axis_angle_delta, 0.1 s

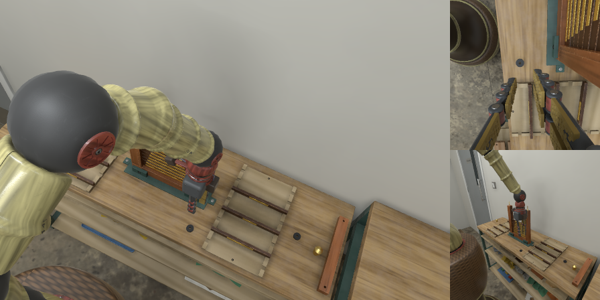R 481 -116 166, 0 1 -100, 100 2 0, 27. Base. Camera 72 -278 1103, 54 15 -83, 42 -90 12

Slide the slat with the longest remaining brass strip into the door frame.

position: 0.4 -5.2 -2.7; rotation: -0.97 -0.25 0.06 0.7
base: 0.0 0.0 0.0
